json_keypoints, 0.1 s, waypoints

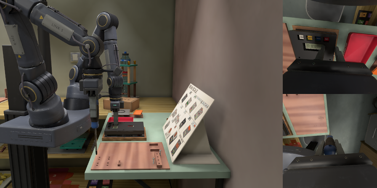R 330 -296 227, 0 0 -100, 20 -98 0, 33. L 281 136 53, 0 0 -100, -20 98 0, 33. Base. Camera 616 -1023 443, -16 97 -19, 99 17 1
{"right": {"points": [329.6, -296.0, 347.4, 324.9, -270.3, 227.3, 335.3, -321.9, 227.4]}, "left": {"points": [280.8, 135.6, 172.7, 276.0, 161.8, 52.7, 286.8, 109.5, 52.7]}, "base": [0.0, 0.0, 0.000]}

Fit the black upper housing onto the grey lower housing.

{"right": {"points": [329.6, -295.6, 347.8, 328.0, -285.9, 227.8, 332.0, -305.5, 227.9]}, "left": {"points": [280.9, 135.2, 165.2, 277.1, 154.4, 45.2, 285.4, 116.9, 45.1]}, "base": [-0.1, 0.0, 0.000]}
